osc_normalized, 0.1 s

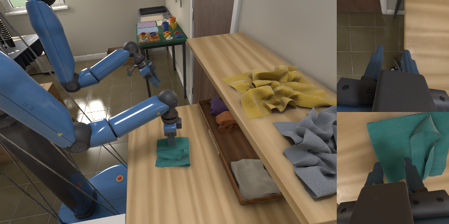R 467 -52 52, 1 6 -100, -17 -98 -6, 42. L 444 282 142, 46 -8 -88, -17 -99 0, 36. Base. Camera 423 -596 668, 6 76 -65, 99 -14 -8

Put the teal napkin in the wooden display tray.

[0.006, 0.029, -0.009, -0.060, 0.005, 0.000, 0.11, 0.000, 0.000, 0.000, 0.000, 0.000, 0.000, 0.24, 0.000, 0.000, 0.000]
